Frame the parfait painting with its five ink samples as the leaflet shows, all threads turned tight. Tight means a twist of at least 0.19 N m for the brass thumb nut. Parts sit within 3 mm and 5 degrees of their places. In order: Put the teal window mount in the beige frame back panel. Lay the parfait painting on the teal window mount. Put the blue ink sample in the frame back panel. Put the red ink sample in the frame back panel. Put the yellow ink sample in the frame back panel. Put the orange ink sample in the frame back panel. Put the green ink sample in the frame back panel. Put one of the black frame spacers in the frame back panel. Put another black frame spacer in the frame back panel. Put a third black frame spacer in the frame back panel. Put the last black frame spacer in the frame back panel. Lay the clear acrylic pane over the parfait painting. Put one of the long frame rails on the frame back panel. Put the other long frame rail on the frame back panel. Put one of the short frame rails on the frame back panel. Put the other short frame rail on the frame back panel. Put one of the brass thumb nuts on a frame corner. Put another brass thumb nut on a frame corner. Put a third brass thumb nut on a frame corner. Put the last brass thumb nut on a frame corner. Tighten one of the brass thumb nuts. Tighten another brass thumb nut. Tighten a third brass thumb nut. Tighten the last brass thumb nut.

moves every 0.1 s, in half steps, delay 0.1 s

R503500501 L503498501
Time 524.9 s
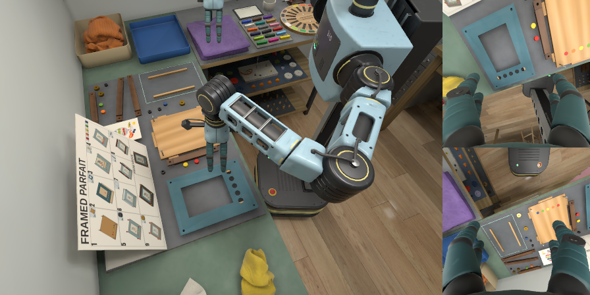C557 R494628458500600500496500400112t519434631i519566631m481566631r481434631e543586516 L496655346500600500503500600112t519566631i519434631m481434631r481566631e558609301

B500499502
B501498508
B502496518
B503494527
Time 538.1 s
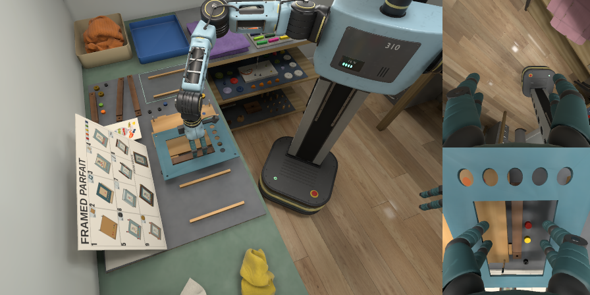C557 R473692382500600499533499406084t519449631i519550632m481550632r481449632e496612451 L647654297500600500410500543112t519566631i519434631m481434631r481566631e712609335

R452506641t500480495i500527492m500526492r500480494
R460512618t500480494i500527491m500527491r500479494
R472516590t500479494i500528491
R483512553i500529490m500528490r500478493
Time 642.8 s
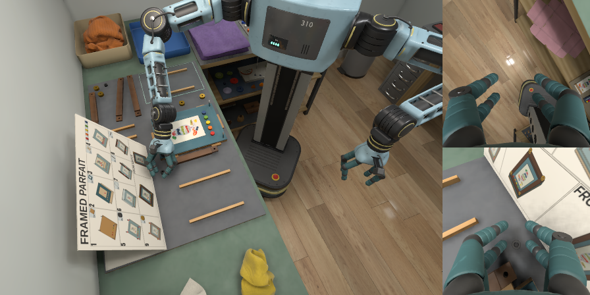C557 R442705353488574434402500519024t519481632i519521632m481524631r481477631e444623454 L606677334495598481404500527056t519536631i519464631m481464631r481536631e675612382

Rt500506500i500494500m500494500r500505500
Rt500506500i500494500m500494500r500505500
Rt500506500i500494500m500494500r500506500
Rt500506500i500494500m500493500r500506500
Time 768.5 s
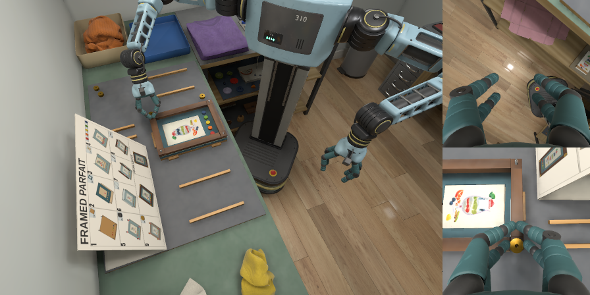C557 R427694413516587453405500467000t518493630i519506630m481519632r481482632e444614504 L594683342486597480418500558055t519535631i519465631m481465631r481535631e669615386

hold
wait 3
R503498503
hold
hold
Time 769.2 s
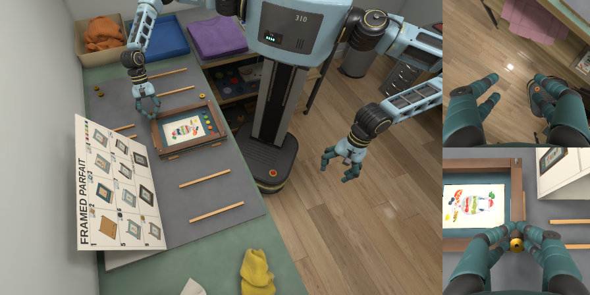C557 R428694413516587453405500468000t518493630i519506630m481520632r481482632e444614504 L594683342486597480418500558055t519535631i519465631m481465631r481535631e669615386

hold
R501498502
Rt500501500i500498499m500493498
Rt500495501i500505501m500497499r500502499
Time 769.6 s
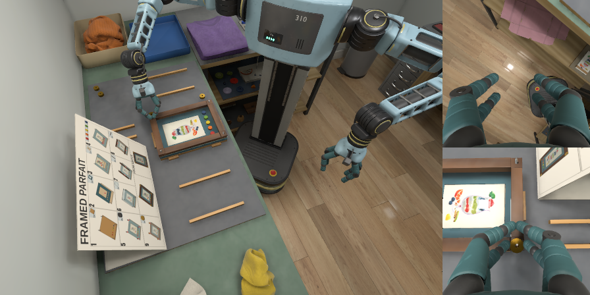C557 R428694413516587453405500468000t518493630i519506630m481520632r481482632e444614504 L594683342486597480418500558055t519535631i519465631m481465631r481535631e669615386

Rt500486501i500514501m500503499r500496499
Rt500483501i500518501m500505500r500493500
Rt500487500m500505499
hold
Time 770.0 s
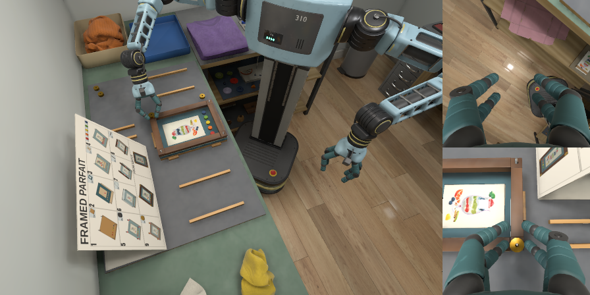C557 R427694413516587453405500468027t518477631i519521631m481523631r481477631e444614504 L594683342486597480418500558055t519535631i519465631m481465631r481535631e669615386

Rr500498500
hold
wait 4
R501476502t500490500i500510500m500509500r500490500
R499454503500502500500t500488500i500512500m500512500r500488500
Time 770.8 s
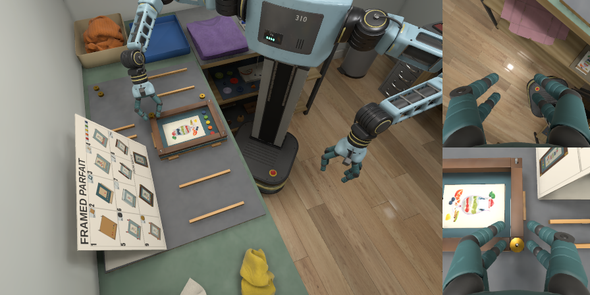C557 R427693413516587453405500468036t518474631i519526631m481526631r481474631e444614504 L594683342486597480418500558055t519535631i519465631m481465631r481535631e669615386

R489442505500518500500
R483446505503540501500
R493454499512564502500
R511460491520584500500
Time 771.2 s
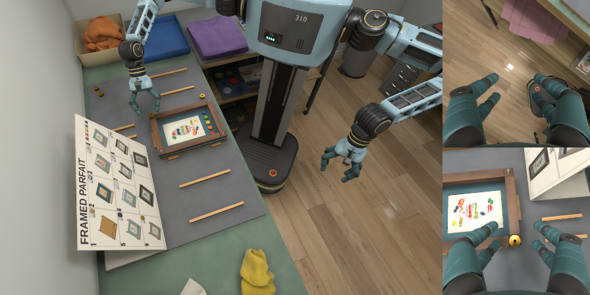C557 R425684414507588453401500486056t518464631i519536631m481537631r481464631e446613509 L594683342486597480418500558055t519535631i519465631m481465631r481535631e669615386

R539472490521596498500
R558484500518604497500
R564494519512606497500
R561498537504608498500
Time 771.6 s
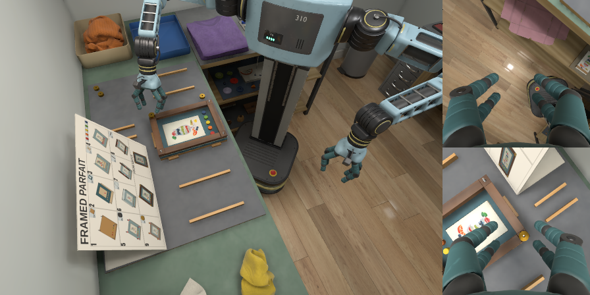C557 R433681414484593466409500542057t518463631i519537631m481537631r481463631e445612507 L594683342486597480418500558055t519535631i519465631m481465631r481535631e669615386

R555500549500608500500
R552500557497610503500
R551500559498610505500
R551502561498608505500
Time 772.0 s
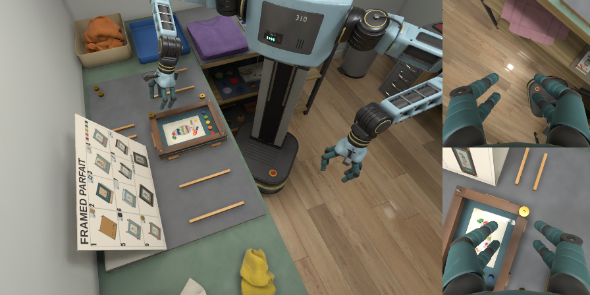C557 R441681423466592482453500588057t518463631i519537631m481537631r481463631e445612506 L594683342486597480418500558055t519535631i519465631m481465631r481535631e669615386

R552502563498608505500
R553502565500608506500
R555502564502608506500
R557502563504608505500e478506438
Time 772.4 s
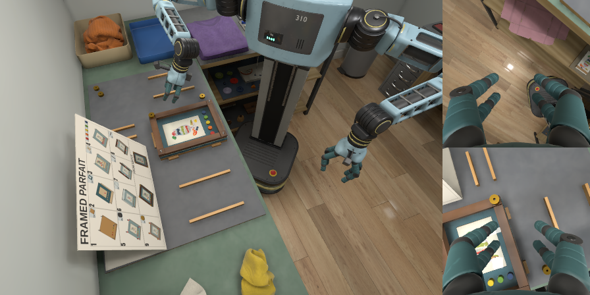C557 R450681434458591505514501599057t518463631i519537631m481537631r481463631e442614499 L594683342486597480418500558055t519535631i519465631m481465631r481535631e669615386

R558502562504608505500e483502442
R560502562507608506500
R560504562508608503500
R561506559510610502500
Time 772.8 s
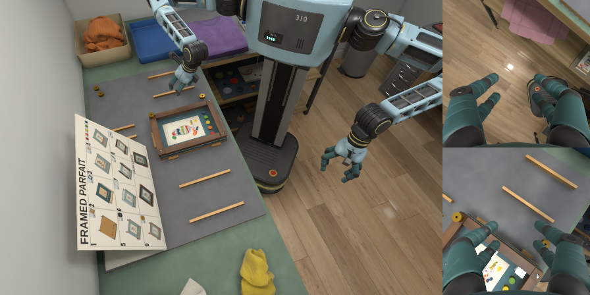C557 R460681445466589531569501572057t518463631i519537631m481537631r481463631e440614492 L594683342486597480418500558055t519535631i519465631m481465631r481535631e669614386

R562514556509610501500
R563524554509608501500
R565546551506606500500
R562568546506600498500
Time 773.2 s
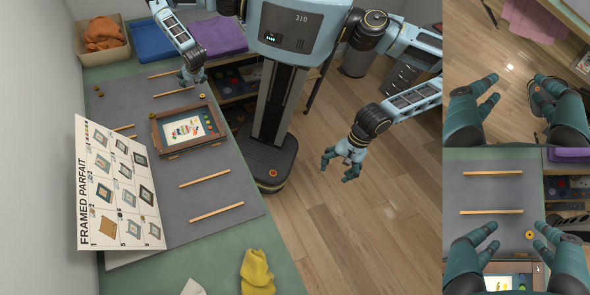C557 R471685454490587548598501518057t518463631i519537631m481537631r481463631e440616492 L594683342486597480418500558055t519535631i519465631m481465631r481535631e669614386

R550578531503576497500
R534576518501548497500
R516552506499522498500
R508526503
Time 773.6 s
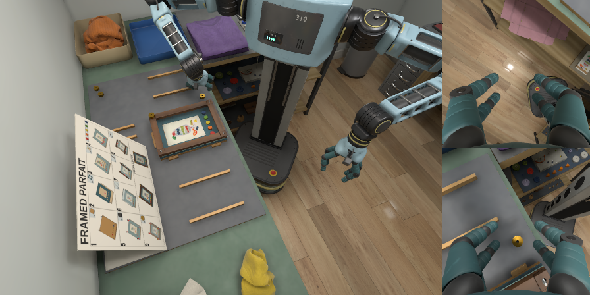C557 R478697458509586550598500482057t518463631i519537631m481537631r481463631e440618492 L594683342486597480418500558055t519535631i519465631m481465631r481535631e669614386

hold
hold
hold
hold
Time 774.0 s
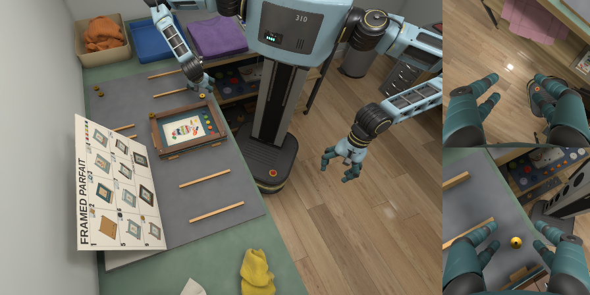C557 R478698458509586550598500482057t518463631i519537631m481537631r481463631e440618492 L594683342486597480418500558055t519535631i519465631m481465631r481535631e669614386

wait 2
R500518500498500501500t500505500i500495500m500495500r500505500
R500536500
R498544501t500505500m500495500
R500538500t500505500i500495499m500495500r500505499
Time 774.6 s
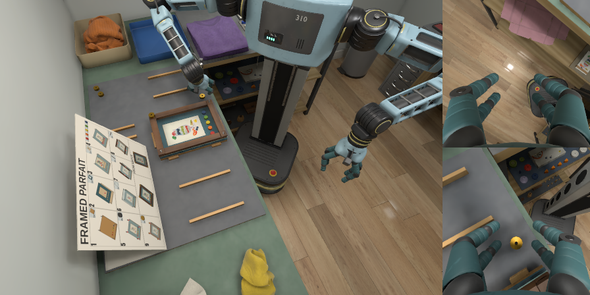C557 R478703458509587549598500482048t518468631i519533631m481533631r481467631e440620490 L594683342486597480418500558055t519535631i519465631m481465631r481535631e669614386

R500524500t500505500i500495500m500495500r500505500
R501514502t500505500i500495500m500495500r500505500
Rt500505500i500495500m500495500r500505500
Rt500505500i500495500m500496500r500505500
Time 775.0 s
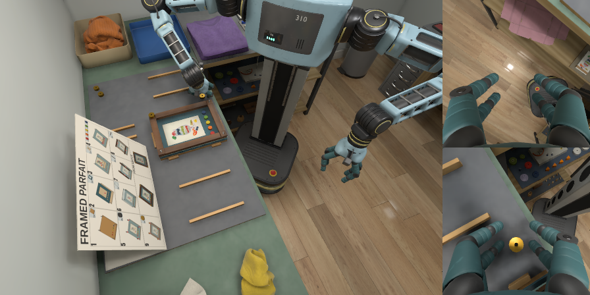C557 R478706458509587549598500482038t518473631i519528631m481528631r481472631e440621489 L594683342486597480418500558055t519535631i519465631m481465631r481535631e669614386

Rt500505500i500495500m500496500r500505500
Rt500505500i500495500m500496500r500505500
Rt500505500i500495500m500496500r500505500
Rt500505500i500495500m500496500r500505500
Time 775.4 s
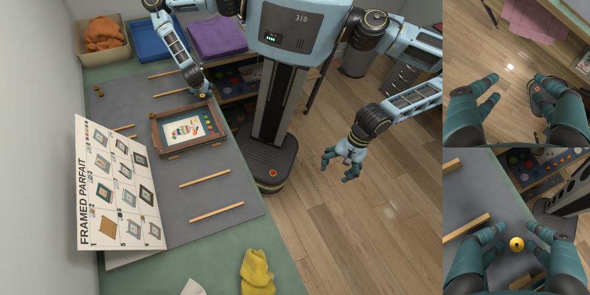C557 R478706458509587549598500482026t518480631i519522631m481524631r481474631e440621489 L594683342486597480418500558055t519535631i519465631m481465631r481535631e669614386

Rt500505500i500495500m500496500r500505500
Rt500505500i500495500m500496500r500501500
Rt500505500i500495500m500501500
Rt500505500i500495500
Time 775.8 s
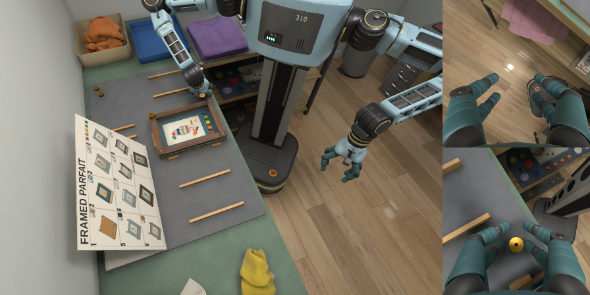C557 R478706458509587549598501482015t518486631i519517631m481520631r481474631e440621489 L594683342486597480418500558055t519535631i519465631m481465631r481535631e669614386

Rt500505500i500495500m500502500
Rt500505500i500495500
Rt500505500i500495500
Rt500505500i500495500
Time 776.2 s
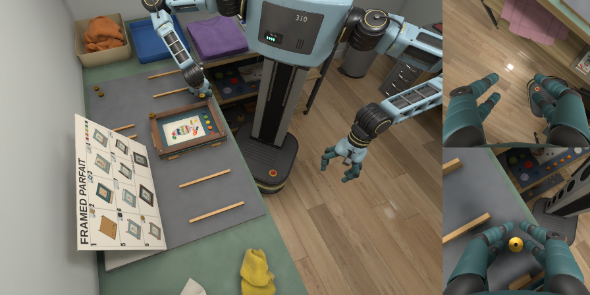C557 R478706458509587549598500482003t518491631i519511631m481522631r481474631e440621489 L594683342486597480418500558055t519535631i519465631m481465631r481535631e669614386

Rt500504500i500495500
Rt500503500i500495500
Rt500502499i500497499m500497500r500504499
Rt500504498i500495497m500494499r500507498
Ri500495497
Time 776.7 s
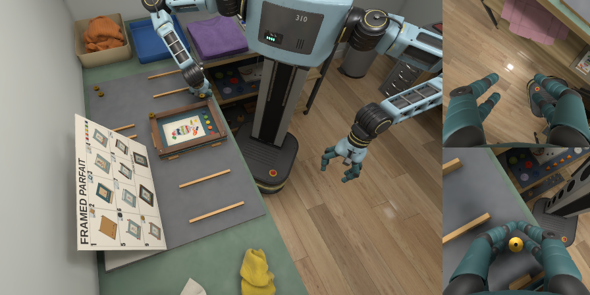C557 R478706458509587549598500482000t518495631i519508631m481520631r481476631e440621489 L594683342486597480418500558055t519535631i519465631m481465631r481535631e669614386

hold
R501500502500502500500i500495498r500503500
hold
hold
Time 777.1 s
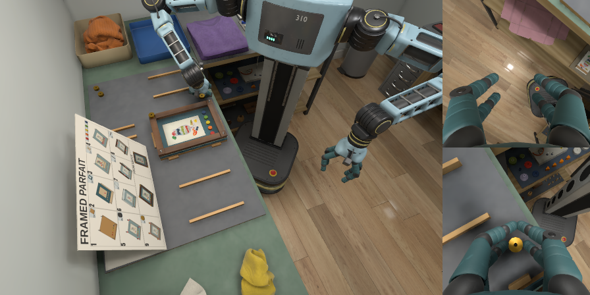C557 R478706458510587549598500481000t518495631i519508631m481519630r481479630e440621489 L594683342486597480418500558055t519535631i519465631m481465631r481535631e669614386

R500486500
R500472500t500503499
R502450499
R505434496i500496498
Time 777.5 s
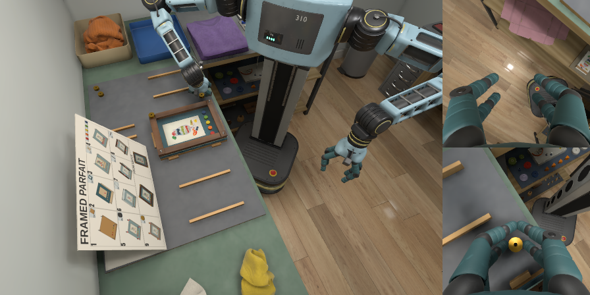C557 R478702458510587549598500481000t518495631i519508631m481518630r481479631e440619491 L594683342486597480418500558055t519535631i519465631m481465631r481535631e669614386

R511416474500506500500
R520408448500512500500e492482471
R530432416500520500500t500502498
R537466396502526499500
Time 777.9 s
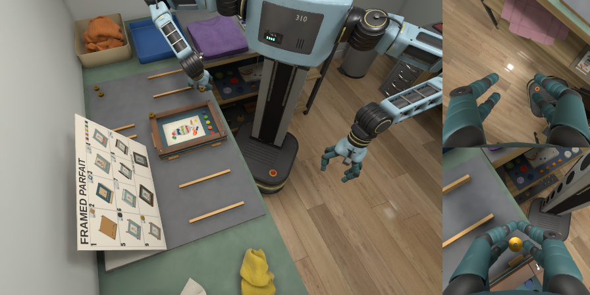C557 R481688451512587548597500475000t518495631i519508631m481518630r481479631e439616488 L594683342486597480418500558055t519535631i519465631m481465631r481535631e669615386

R534504406502522499500t500502499
R525524431500516500500
R514524466
R508514488
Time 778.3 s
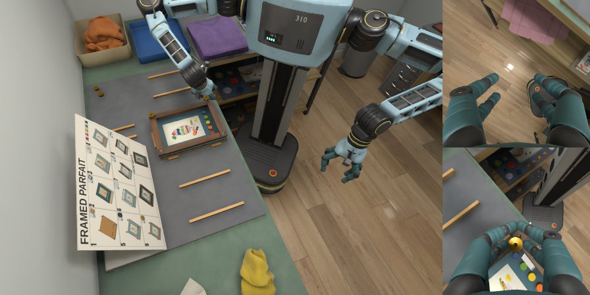C557 R485690437517587547594501465000t518495631i519508631m481518630r481479631e439619474 L594683341486597480418500558055t519535631i519465631m481465631r481535631e669615386

R502504499499502498500t500502499
hold
hold
R501500502
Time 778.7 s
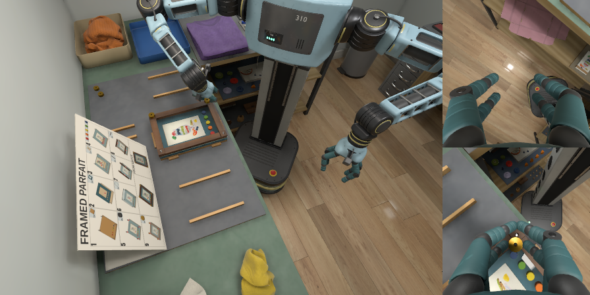C557 R486691437518587547594500465000t518495631i519508631m481518630r481479631e439619473 L594683342486597480418500558055t519535631i519465631m481465631r481535631e669615386

hold
hold
hold
hold
hold
Ri500497498
hold
hold
hold
hold
Ri500496499
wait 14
R506502510
R510504518
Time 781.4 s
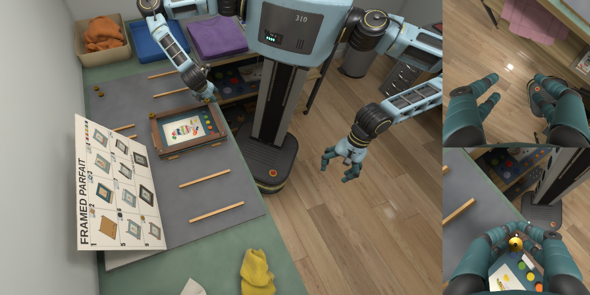C557 R486691437518587547594500465000t518495630i519508631m481518630r481479631e439619473 L594683342486597480418500558055t519535631i519465631m481465631r481535631e669615386

R511506521
R508506520
R505508513
R503508507t500501499
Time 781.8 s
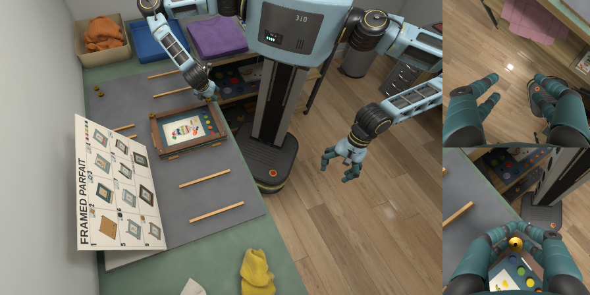C557 R487692440518587547594500465000t518495630i519508631m481518630r481479631e439619475 L594683342486597480418500558055t519535631i519465631m481465631r481535631e669615386

R501508502
R500510500
R501510502
R501508502
